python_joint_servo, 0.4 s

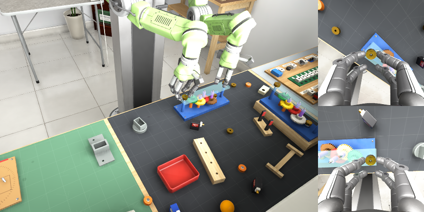R joints -21 -39 97 34 39 -116 151, 407 -68 99, -5 0 -100, -2 -100 0, 22, tips 19 -19 147, 18 19 147, -18 17 146, -18 -17 146. L joints -10 -13 33 95 69 -156 -152, 412 130 99, -3 -3 -100, 65 -76 0, 22, tips 18 19 147, 18 -20 146, -18 -17 146, -18 17 146. Torso joints 732. Base. Camera 952 -525 688, -61 39 -69, 50 87 6
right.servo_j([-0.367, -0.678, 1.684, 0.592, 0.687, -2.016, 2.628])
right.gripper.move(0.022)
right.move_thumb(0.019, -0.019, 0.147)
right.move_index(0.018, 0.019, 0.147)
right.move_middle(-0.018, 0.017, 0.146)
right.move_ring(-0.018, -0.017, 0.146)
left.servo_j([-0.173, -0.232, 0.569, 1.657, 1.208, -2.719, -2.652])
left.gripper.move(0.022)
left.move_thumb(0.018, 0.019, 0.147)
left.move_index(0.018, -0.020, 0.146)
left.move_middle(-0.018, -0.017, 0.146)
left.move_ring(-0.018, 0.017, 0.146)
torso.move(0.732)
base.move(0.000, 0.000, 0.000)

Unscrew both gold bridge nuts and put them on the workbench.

right.servo_j([-0.365, -0.667, 1.658, 0.624, 0.701, -2.047, 2.571])
right.gripper.move(0.003)
right.move_thumb(0.019, 0.008, 0.132)
right.move_index(0.018, -0.019, 0.125)
right.move_middle(-0.018, -0.017, 0.128)
right.move_ring(-0.018, 0.018, 0.127)
left.servo_j([-0.172, -0.244, 0.600, 1.639, 1.212, -2.719, -2.585])
left.gripper.move(0.004)
left.move_thumb(0.018, -0.007, 0.135)
left.move_index(0.018, 0.015, 0.129)
left.move_middle(-0.018, 0.015, 0.130)
left.move_ring(-0.018, -0.015, 0.130)
torso.move(0.729)
